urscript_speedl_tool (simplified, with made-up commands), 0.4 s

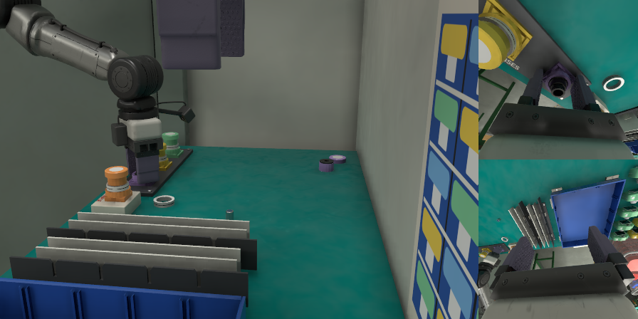R -24 22 375, 0 100 0, -16 0 -99, 94. L -181 274 844, 0 100 0, 47 0 -88, 50. Base. Camera 302, 0 29 96, 100 1 0

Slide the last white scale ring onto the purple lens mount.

right: speedl(in_tool([0.000, 0.000, 0.000, 0.00, 0.00, 0.00]), a=5)
right: rq_move(0)
left: speedl(in_tool([0.000, 0.005, -0.047, 0.00, 0.00, -0.02]), a=5)
left: rq_move(119)
set_base([0.000, 0.000, 0.000])
